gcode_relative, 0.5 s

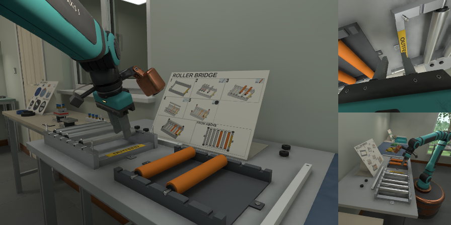R 512 149 97, 38 2 -93, 32 93 15, 35. Camera 14 -207 248, 91 39 -16, 39 -92 -1

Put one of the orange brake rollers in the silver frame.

G91 G1 X-39.5 Y-98.4 Z2.4 A5.7 B-3.1 C-0.2 S34.8
